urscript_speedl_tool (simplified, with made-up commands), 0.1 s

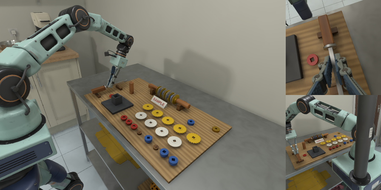R -198 448 900, -36 88 -30, -60 2 80, 9. Base. Camera 510, 0 50 86, 100 -1 0

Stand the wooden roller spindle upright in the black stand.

speedl(in_tool([0.040, -0.009, -0.048, 0.09, -0.45, 0.50]), a=5)
rq_move(255)
set_base([0.000, 0.000, 0.00])
